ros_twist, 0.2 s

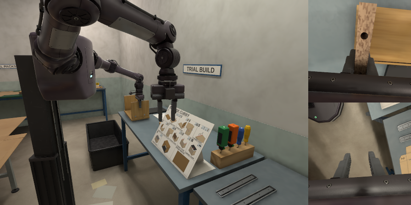R 445 -291 365, 0 0 -100, 100 0 0, 36. L 410 661 148, 2 6 -100, -26 97 5, 16. Base. Camera 314 -816 556, 15 96 -24, 99 -16 0

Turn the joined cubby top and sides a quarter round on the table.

right_twist: {linear: {x: 0.000, y: 0.000, z: 0.000}, angular: {x: 0.00, y: 0.00, z: 0.00}}
right_gripper: {position: 0.036}
left_twist: {linear: {x: 0.000, y: 0.001, z: -0.042}, angular: {x: -0.06, y: -0.04, z: -0.01}}
left_gripper: {position: 0.000}
cmd_vel: {linear: {x: 0.000, y: 0.000}, angular: {z: 0.00}}
